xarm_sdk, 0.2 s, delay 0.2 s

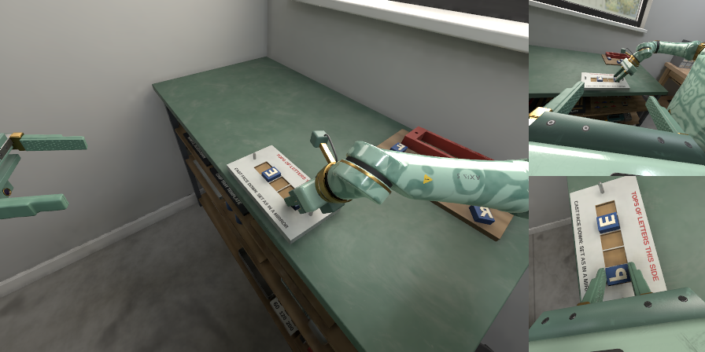R 490 -78 38, 46 33 -82, 57 -82 -1, 39. L 399 275 213, 29 -93 -21, -95 -30 -2, 110. Base. Camera 171 0 433, 70 0 -72, -1 -100 0
right.set_servo_cartesian([489.6, -78.2, 38.4, -179.6, -34.5, 34.5])
right.set_gripper_position(302)
left.set_servo_cartesian([398.8, 274.9, 213.5, -174.7, -78.1, -77.9])
left.set_gripper_position(850)
base.move(0.0, 0.0, 0.0)

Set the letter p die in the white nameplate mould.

right.set_servo_cartesian([490.0, -78.2, 37.9, -179.6, -34.5, 34.5])
right.set_gripper_position(418)
left.set_servo_cartesian([399.1, 274.4, 213.6, -174.7, -78.1, -77.9])
base.move(0.0, -0.1, 0.0)
